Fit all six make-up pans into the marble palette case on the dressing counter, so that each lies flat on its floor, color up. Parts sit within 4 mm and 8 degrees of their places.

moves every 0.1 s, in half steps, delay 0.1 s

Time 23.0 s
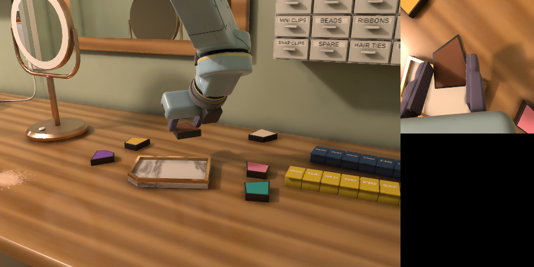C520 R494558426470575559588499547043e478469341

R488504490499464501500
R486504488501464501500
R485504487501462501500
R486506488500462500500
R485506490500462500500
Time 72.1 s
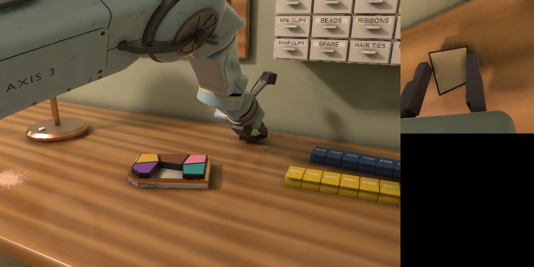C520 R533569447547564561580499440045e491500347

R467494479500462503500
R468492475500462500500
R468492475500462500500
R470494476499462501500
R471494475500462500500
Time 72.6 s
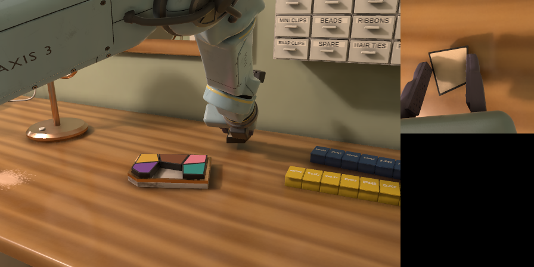C520 R524567440520564574597499475045e494490337

R471490475501462501500e470456512
R474492470499464501500e474464508
R470490474500464500500e487476498
R473492471500462500500e497486491
R474490472500462500500
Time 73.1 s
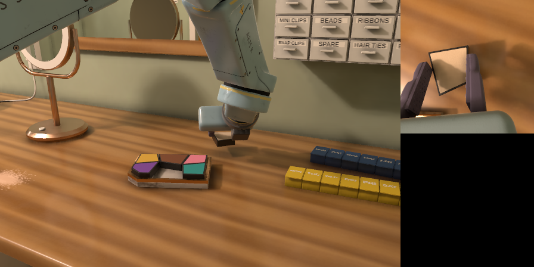C520 R516565433493564577600499510045e490482337

R472490474500462500500
R471490472499462501500
R470492474499464501500
R470492474500464500500
R470492474500462500500
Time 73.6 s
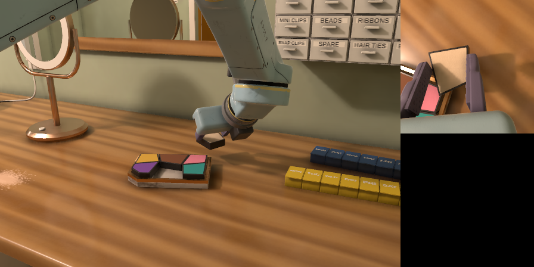C520 R507562425467564569590499543045e490480335

R468492472500462500500
R468494472500462500500
R467494474501462501500
R465496472501462501500
R464500471500462500500
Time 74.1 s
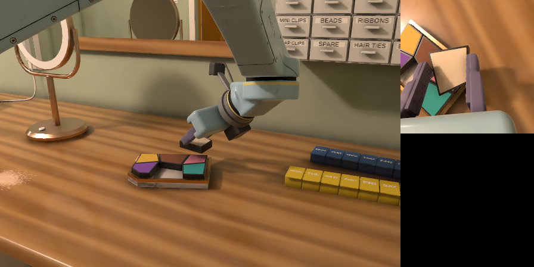C520 R498561417445564554569499572045e491481334

R464500473500464500500
R463504475500462500500
R463506472500462500500e504512504
R464508471499464501500
R466510469499464501500
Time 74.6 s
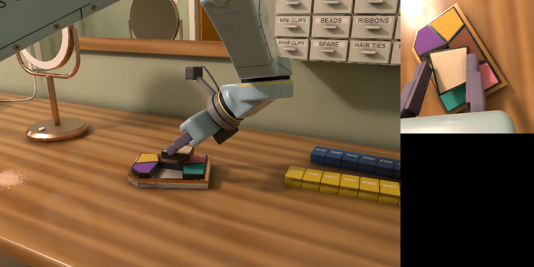C520 R488562409430564532540499592045e492483335

R470512476500470500500
R475512482500478500500
R486506491500488500500
hold
hold
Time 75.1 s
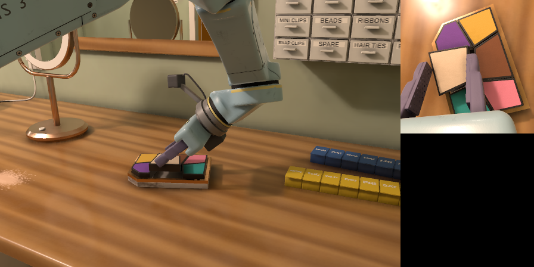C520 R483564405426564519524499597045e491484337

R501500499
R501502499
R501504499
R500508500500498500500
R500510500
R500510503
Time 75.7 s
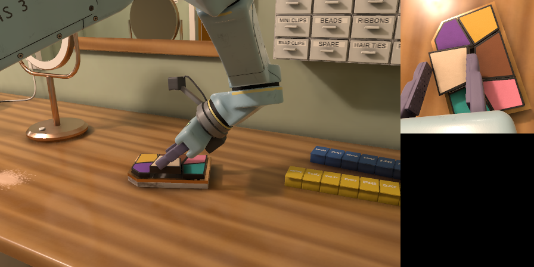C520 R483566405425564518523499597045e491485338

R501508507
R500506508
R500508503
R500508500
R500506500
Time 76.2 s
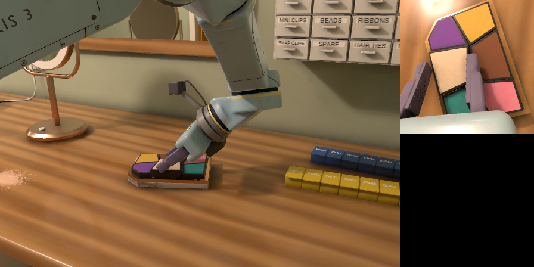C520 R483568406425564518523499597045e491487339

hold
hold
R500500500500500500507
hold
hold
hold
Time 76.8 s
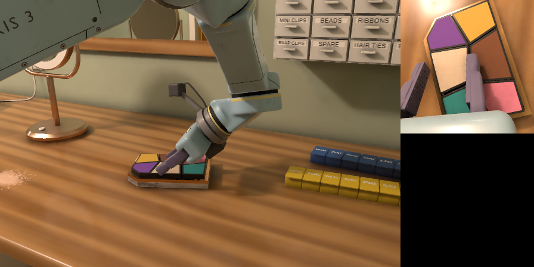C520 R483568406425564518523499597052e491487339

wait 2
R501500501
R501496504
R501486504
R501472501
R504452502
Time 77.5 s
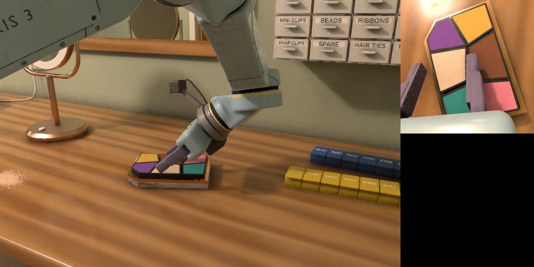C520 R483566407425564519523499597052e491487339

R508432506500500500520
R514414512
R519408515
R518420516
R514442512
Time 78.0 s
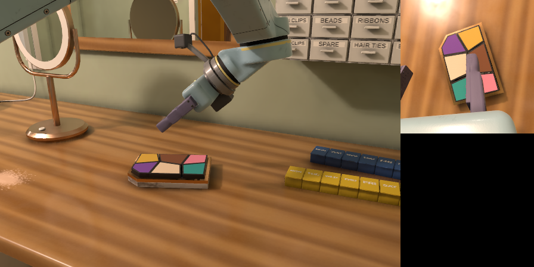C520 R487545410426564519523499597072e488478337

R507470507
hold
hold
hold
R500500500
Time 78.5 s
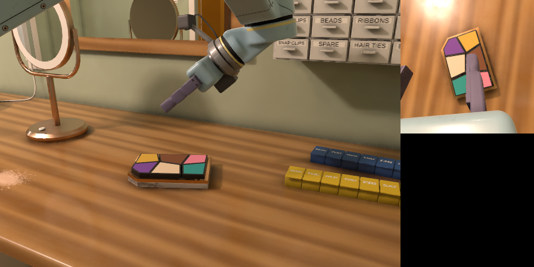C520 R488539411425564518523499597072e487477337

hold
hold
hold
hold
hold
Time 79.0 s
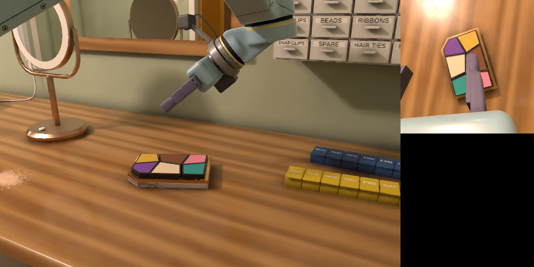C520 R488539411425564518523499597072e487477337

hold
hold
hold
hold
hold
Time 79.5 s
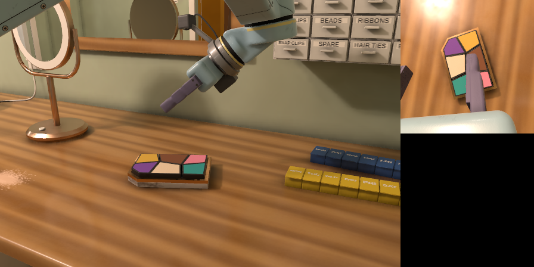C520 R488539411425564518523499597072e487477337

done
